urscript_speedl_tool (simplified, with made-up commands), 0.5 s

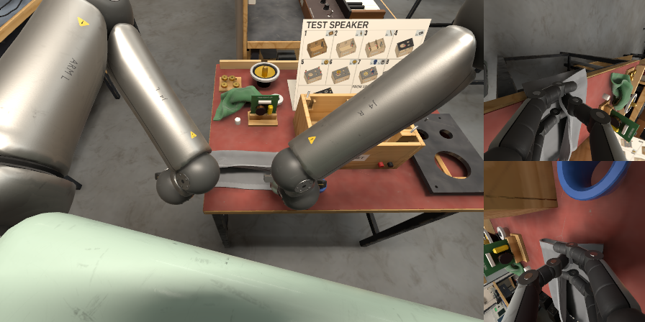R 116 562 310, 3 79 61, -4 61 -79, 0, tips 0 -2 142, 23 -7 142, 0 14 150, -23 -6 142. L -118 564 321, 4 80 60, 5 -60 80, 0, tips 0 3 144, 23 9 142, 0 -12 149, -23 6 143. Base. Camera 1404, 0 85 53, 100 0 0

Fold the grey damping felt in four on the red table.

right: speedl(in_tool([0.001, 0.005, 0.000, 0.01, 0.00, 0.00]), a=5)
right: rq_move(255)
right: set_thumb([0.000, 0.000, 0.000])
right: set_index([0.000, 0.000, 0.000])
right: set_middle([0.000, 0.000, 0.000])
right: set_ring([0.000, 0.000, 0.000])
left: speedl(in_tool([-0.001, -0.005, 0.000, 0.01, 0.00, 0.00]), a=5)
left: rq_move(255)
left: set_thumb([0.000, 0.000, 0.000])
left: set_index([0.000, 0.000, 0.000])
left: set_middle([0.000, 0.000, 0.000])
left: set_ring([0.000, 0.000, 0.000])
set_base([0.000, 0.000, 0.000])
